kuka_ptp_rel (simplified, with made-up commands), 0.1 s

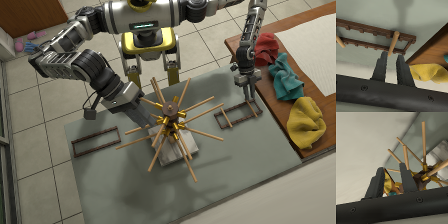R joints 108 22 -70 72 -86 75 80, 573 -16 438, 48 52 -71, -24 -69 -68, 30. L joints 85 108 -114 130 33 -41 63, 353 449 64, 63 16 -76, -24 97 1, 19. Torso joints 339. Base. Camera 810 37 1005, -42 2 -91, 12 99 -4

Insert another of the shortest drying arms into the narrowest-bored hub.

L: PTP_REL {A1 -0.03, A2 -0.06, A3 -0.19, A4 -0.03, A5 -0.29, A6 0.09, A7 0.24}
